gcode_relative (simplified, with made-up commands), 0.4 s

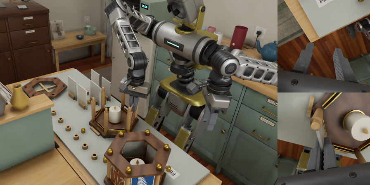R 406 84 121, 0 0 -100, 50 -87 0, 3. L 366 397 231, 0 -1 -100, -65 -76 0, 38. Base. Camera 1009 726 735, -60 -61 -52, -75 66 8

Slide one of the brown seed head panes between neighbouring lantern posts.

T1 G91 G1 X-0.1 Y-0.2 Z-5.7 A0.0 B0.0 C0.0 S0.0
